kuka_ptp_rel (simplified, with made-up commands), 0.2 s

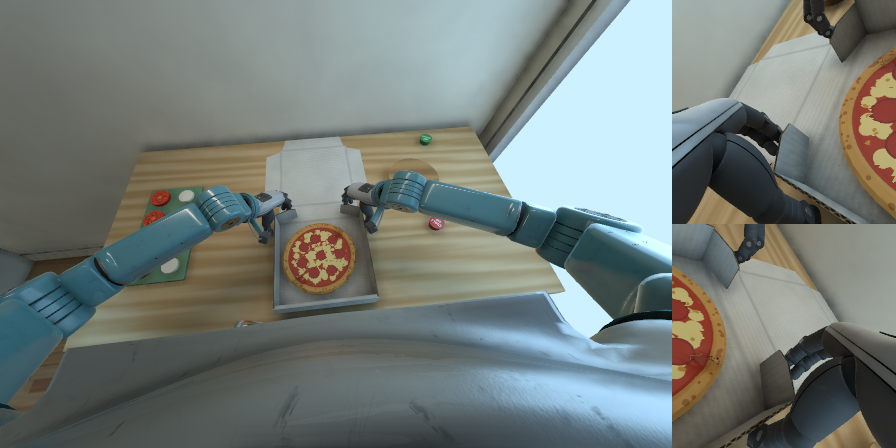R joints 43 38 -71 104 27 -53 38, 447 -107 847, 0 0 -100, 85 53 0, 68, tips 15 6 124, 21 89 125, 4 88 125. L joints 37 38 -63 105 28 -55 31, 447 117 847, 0 0 -100, -85 52 0, 69, tips 15 -4 125, 21 -89 125, 4 -89 125. Torso joints 379. Base. Camera 110 -7 1416, 47 -5 -88, -11 -99 0

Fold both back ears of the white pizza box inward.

R: PTP_REL {A1 1.94, A2 0.91, A3 -2.15, A4 -0.56, A5 5.34, A6 3.77, A7 -7.40}
R: GRIP(45.2)
R: SET_thumb({thumb_x 0.0, thumb_y 9.8, thumb_z 0.0})
R: SET_index({index_x 0.0, index_y -9.6, index_z 0.0})
R: SET_middle({middle_x 0.0, middle_y -9.5, middle_z 0.0})
L: PTP_REL {A1 2.18, A2 1.26, A3 -2.28, A4 -0.72, A5 6.30, A6 3.66, A7 -8.21}
L: GRIP(49.6)
L: SET_thumb({thumb_x 0.0, thumb_y -9.3, thumb_z 0.0})
L: SET_index({index_x 0.0, index_y 9.6, index_z 0.0})
L: SET_middle({middle_x 0.0, middle_y 9.5, middle_z 0.0})
